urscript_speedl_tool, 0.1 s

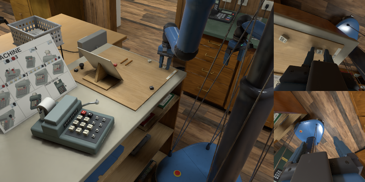R 551 691 1170, 0 100 0, 88 0 47, 94. L 181 769 1217, -7 99 -13, 88 0 -47, 34. Base. Camera 1636, 2 62 79, 100 -3 0

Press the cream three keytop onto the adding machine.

speedl(in_tool([0.000, 0.000, 0.000, 0.00, 0.00, 0.00]), a=5) # right
rq_move(0) # right
speedl(in_tool([0.003, 0.000, 0.009, 0.00, 0.00, 0.00]), a=5) # left
rq_move(162) # left
set_base([0.000, 0.000, 0.00])
